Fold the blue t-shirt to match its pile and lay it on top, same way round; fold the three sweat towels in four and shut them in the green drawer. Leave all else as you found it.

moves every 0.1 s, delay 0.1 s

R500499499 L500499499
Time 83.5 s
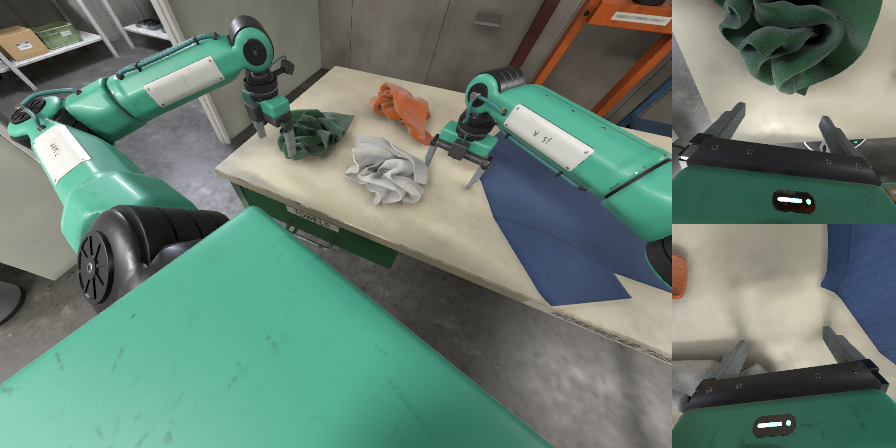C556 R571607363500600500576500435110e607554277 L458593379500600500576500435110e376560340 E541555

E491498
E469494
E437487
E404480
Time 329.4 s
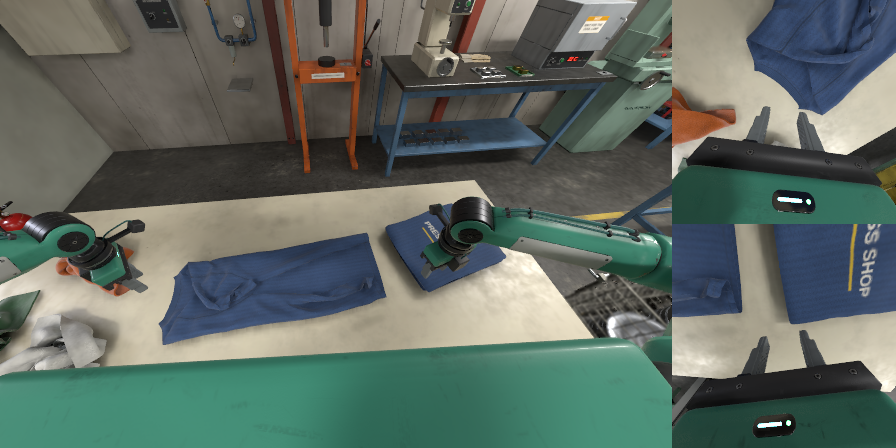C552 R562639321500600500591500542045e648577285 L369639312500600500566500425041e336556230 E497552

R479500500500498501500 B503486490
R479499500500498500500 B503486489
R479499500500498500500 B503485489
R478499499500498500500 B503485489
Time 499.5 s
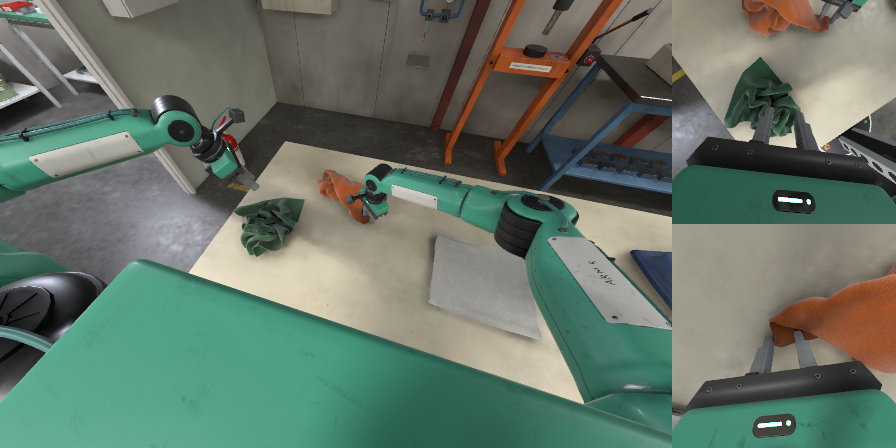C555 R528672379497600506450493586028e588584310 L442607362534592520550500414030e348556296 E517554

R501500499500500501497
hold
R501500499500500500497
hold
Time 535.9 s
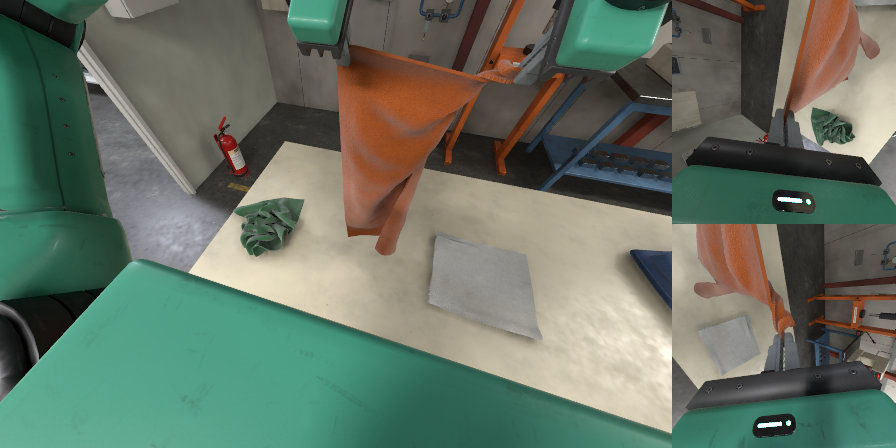C555 R557531332519576562522435573004e632505265 L500531349518577561477564427003e404514340 E517554

hold
hold
hold
hold
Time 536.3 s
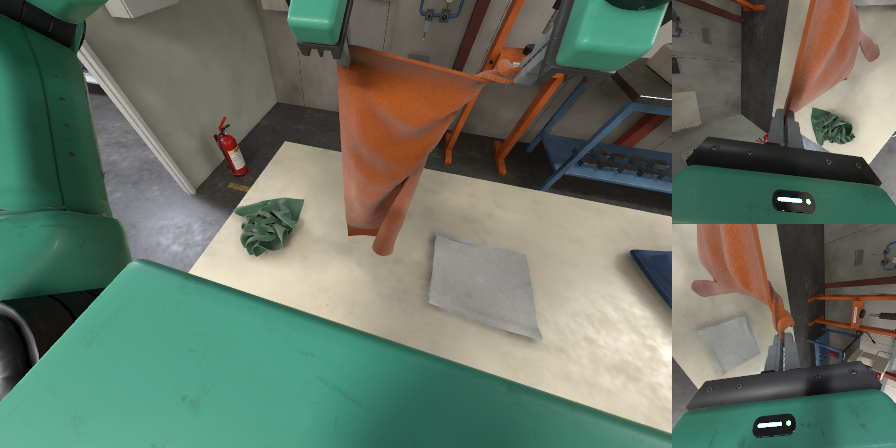C555 R557531332519576562522435573004e632505265 L500531349518577561477564427003e404514340 E517554

hold
hold
hold
hold
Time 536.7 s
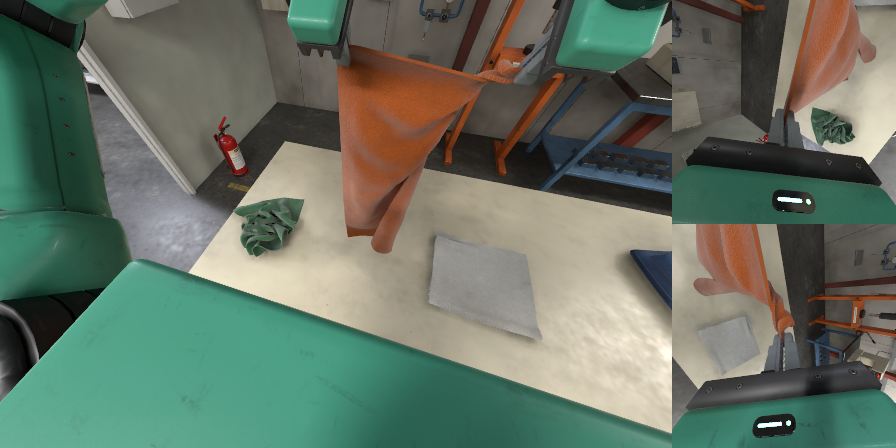C555 R557531332519576562522435573004e632505265 L500531349518577561477564427003e404514340 E517554

hold
hold
hold
hold
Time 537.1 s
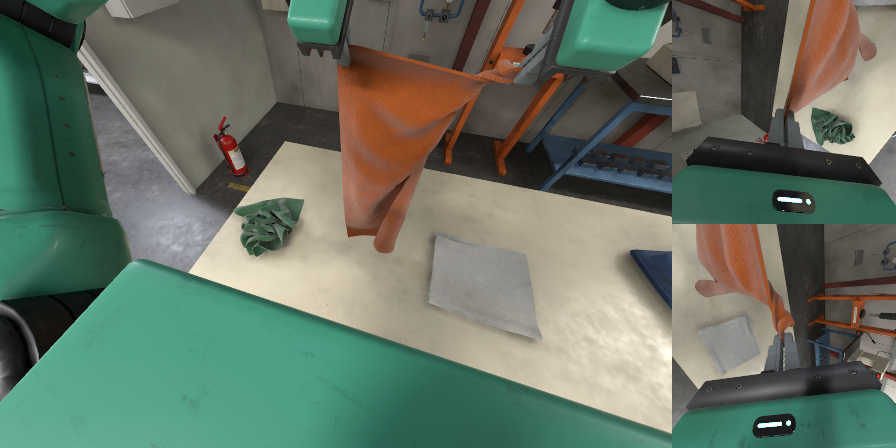C555 R557531332519576562522435573004e632505265 L500531349518577561477564427003e404514340 E517554

hold
hold
hold
hold
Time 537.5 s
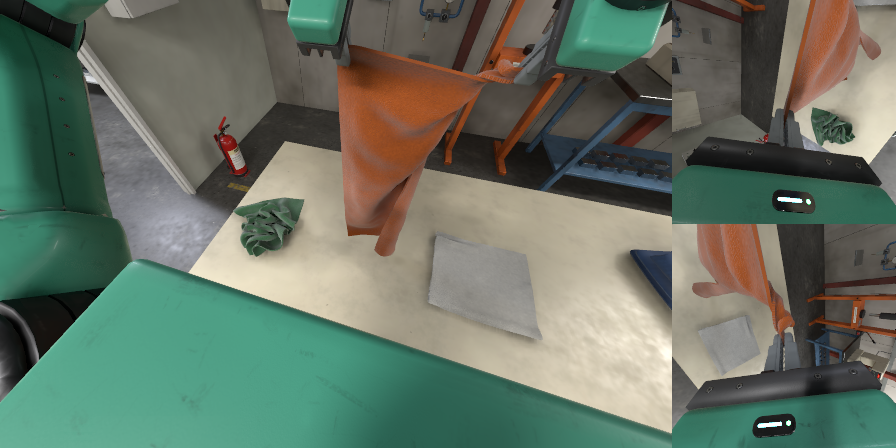C555 R557531332519576562522435573004e632505265 L500531349518577561477564427003e404514340 E517554

hold
R501500499500500500526 L499499500
R503500500 L499499501
L500499501
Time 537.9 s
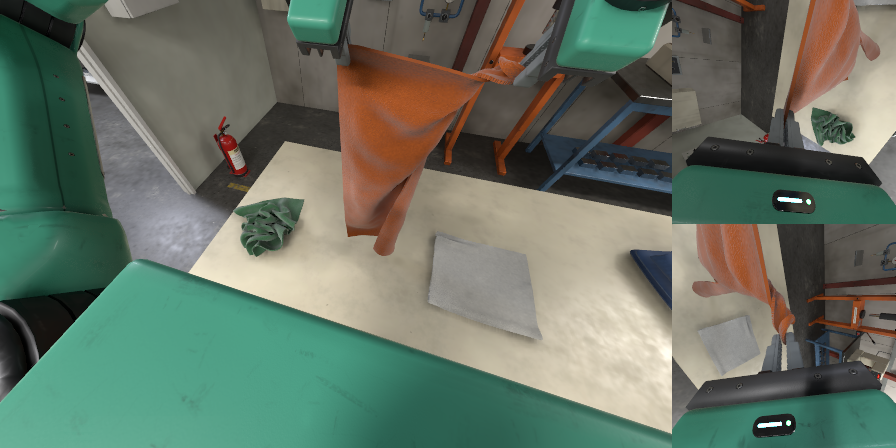C555 R558531332519576562522435573019e633505265 L500531350518577561477564427003e404514340 E517554

R502499500 L501499501
R502499500 L501498501
R502499500
L500499499
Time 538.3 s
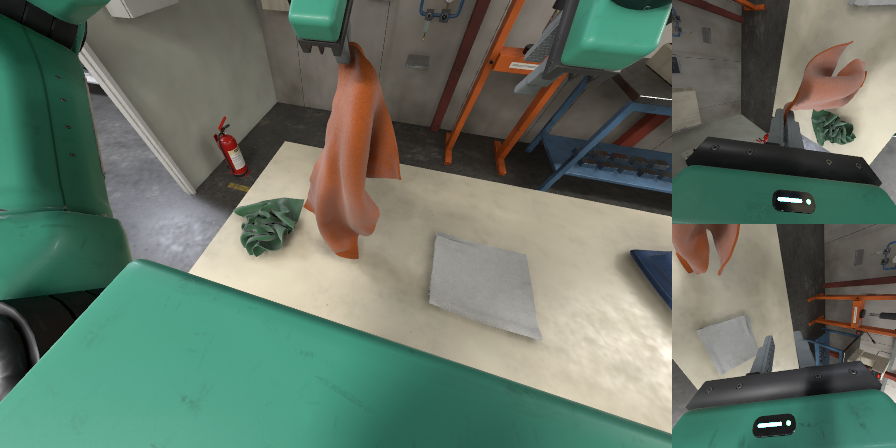C555 R559531332519576562522436573030e633506265 L500531351518577561478564427003e404514340 E517554

hold
hold
hold
hold
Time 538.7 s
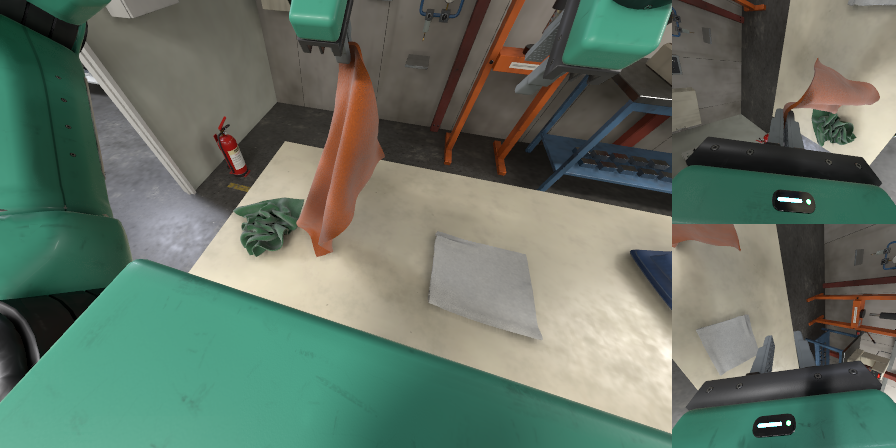C555 R559531332519576562522436573030e633506265 L500531351518577562478564427003e404514340 E517554

L500499498
hold
hold
hold
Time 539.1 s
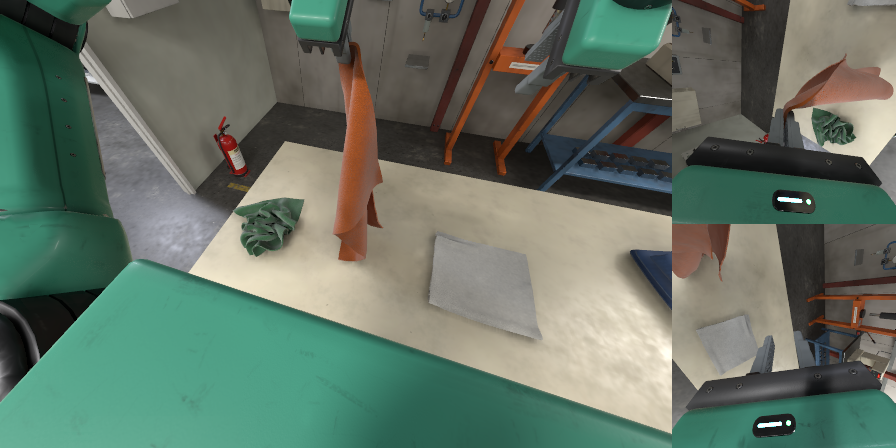C555 R559531332519576562522436573030e633506265 L500531351518577561478564427003e404514340 E517554

R509501498501501503500 L503495502
R518503497501502506500 L505491506
R523504496501502507500 L507489507
R523504496502501506500 L507489506500500500500
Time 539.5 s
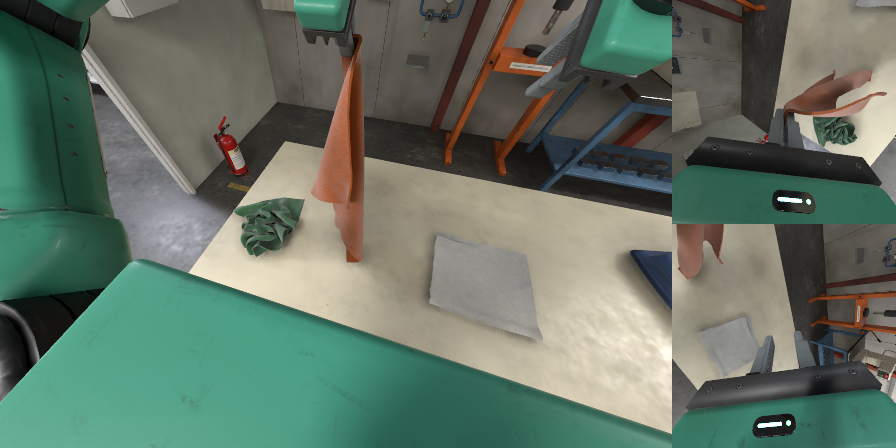C555 R564532332515577562527436572030e637509262 L502528353518577561478564427003e406514340 E517554

R521504496502501506500 L505490507
R520503496501502506500 L504490507499500500500
R520503497501502506500 L504490507
R520504497502501507500 L505490508
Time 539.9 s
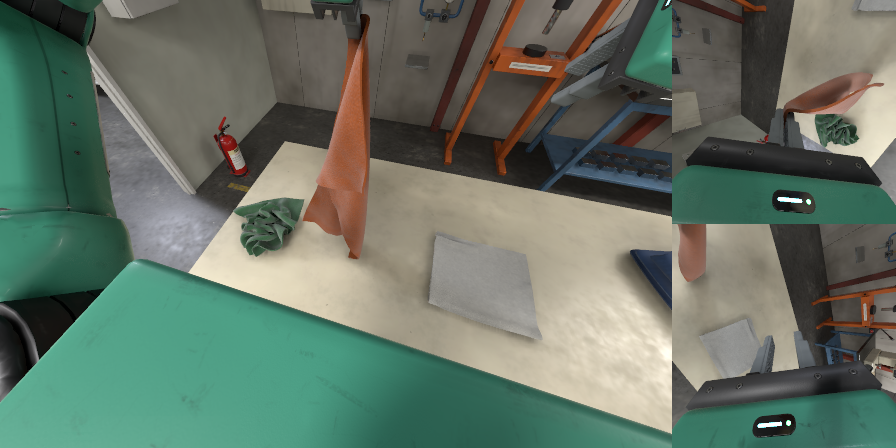C555 R574534331509577563535438570030e645517254 L504524356518578560477563426003e408512340 E517554

R516508499502502508500e512516481 L506492509499499499500
R511512501502503509500 L506493511498499498500
R508513503503502510500 L506494512498498498500
R508513503503502510500 L506495512499498497500
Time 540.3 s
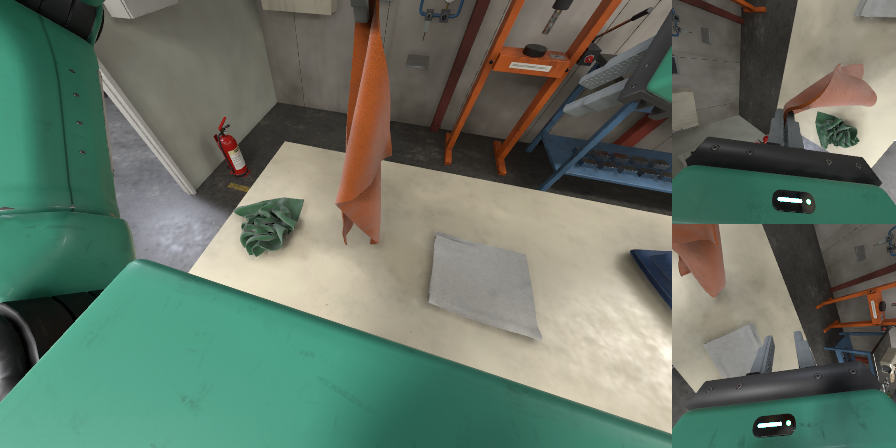C555 R580538332501575566545441567030e650525245 L507521361519579559480562424003e410512341 E517554

R509513502502503510500 L506495512499498497500
R508514502502502510500 L506494511498498497500
R508514503503502510500 L506494511498498497500e507498501
R508513503503503510500 L506494512498498498500
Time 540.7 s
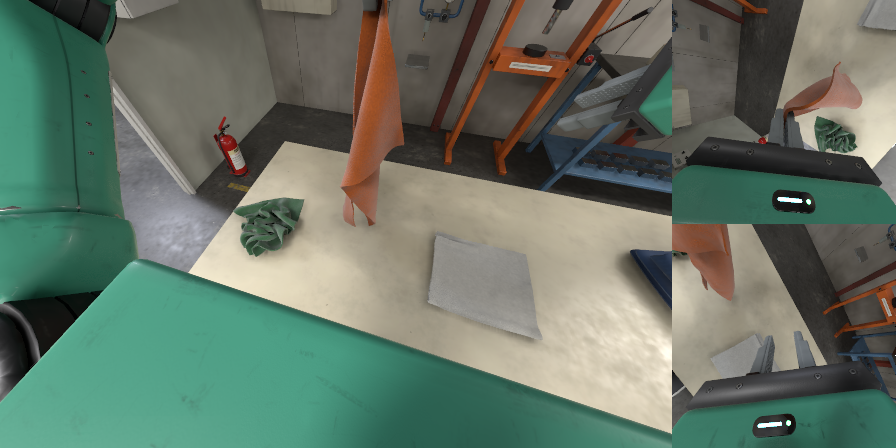C555 R584545333492572568556446563030e655533238 L511519367520580557485560422003e414512342 E517554

R508513502503503510500 L506494512498498498500
R509513502503502510500 L506495512498498497500
R509513503502502510500 L506494512499497497500
R508513503502502510500 L506494511499497497500
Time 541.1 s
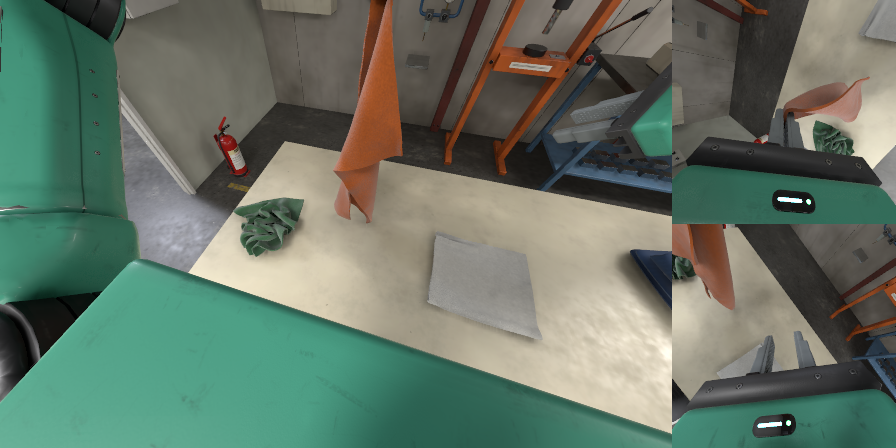C555 R589551335484568572567454558030e657541230 L514517373521581555489558419003e417512343 E517554

R508513503503502510500 L506494511498498497500
R508512502503502509500 L505495511498498497500
R505507501501502506500 L502497506
L499498501
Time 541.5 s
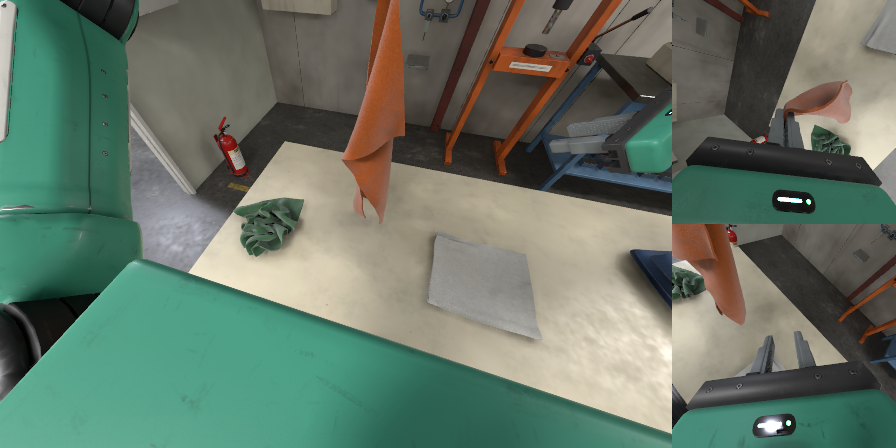C555 R593557336477562575575462555030e658546223 L517515378522581554494556417003e420512344 E517554

hold
hold
hold
L499499499499500500500
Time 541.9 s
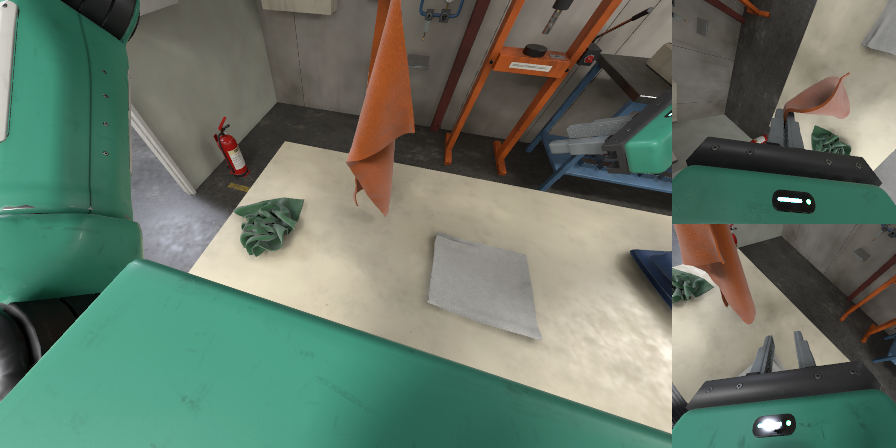C555 R593557337477562575575463555030e658547222 L517515378523581554494556418003e421512344 E517554

R498499499
hold
hold
hold
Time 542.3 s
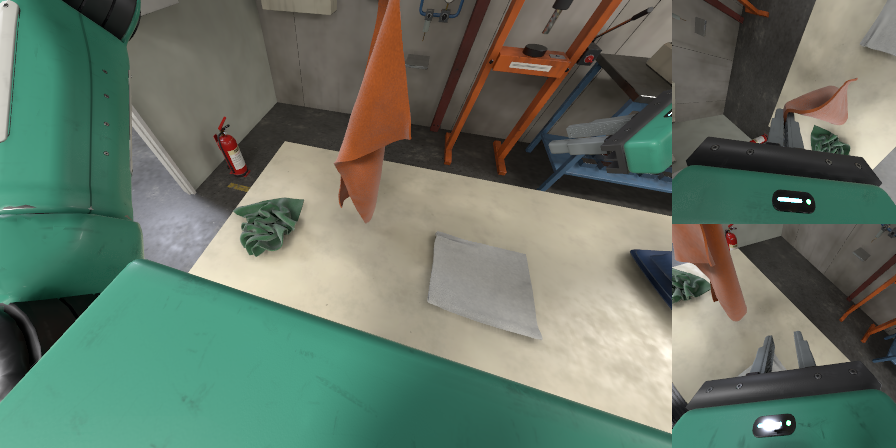C555 R593557337477562575575463555030e658547223 L517515378522582553494556417003e421512344 E517554

hold
hold
hold
hold
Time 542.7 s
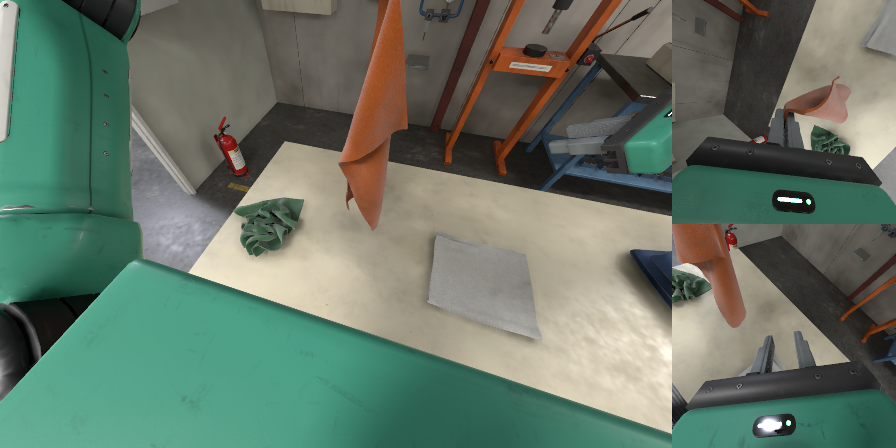C555 R593557337477562575575463555030e658547223 L517515378522582553494556417003e421512344 E517554

hold
hold
hold
hold
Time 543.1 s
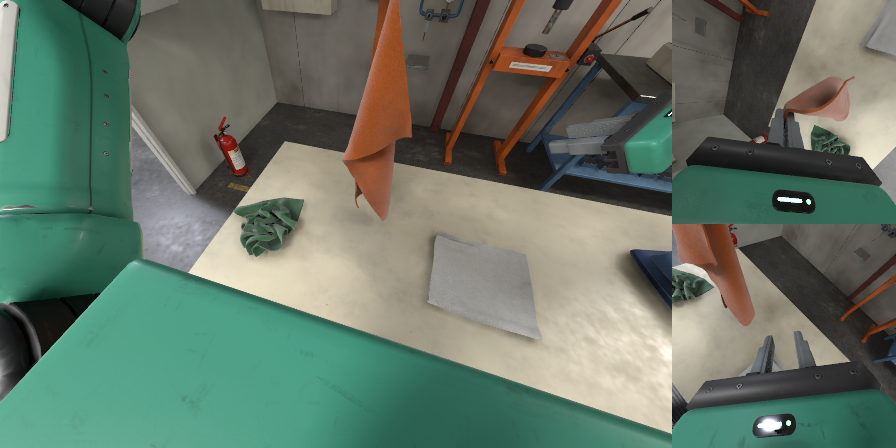C555 R593557337477562575575463555030e658547223 L517515378522582553494556417003e421512344 E517554

hold
hold
hold
hold
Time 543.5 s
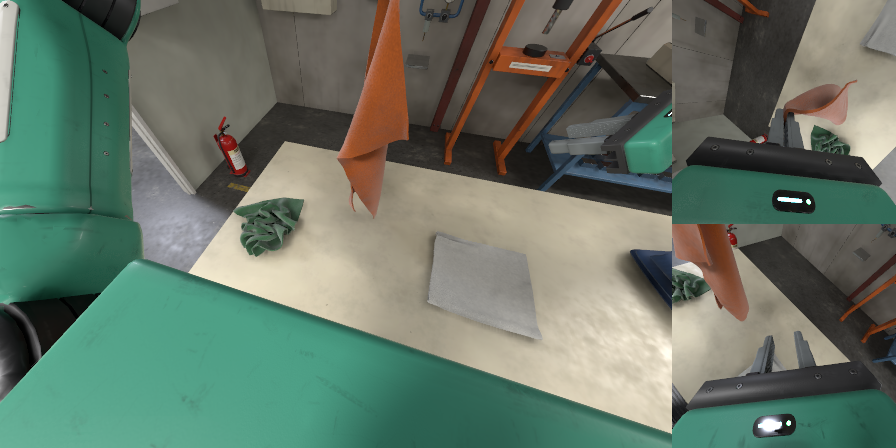C555 R593557337477562575575463555030e658547223 L517515378522582553494556417003e421512344 E517554

hold
hold
hold
hold
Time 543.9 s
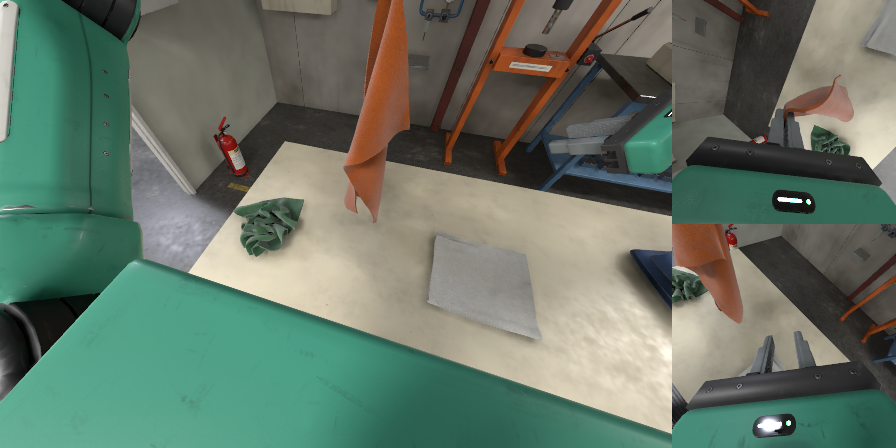C555 R593557337477562575575463555030e658547223 L517515378522582553494556417003e421512344 E517554

hold
hold
hold
hold
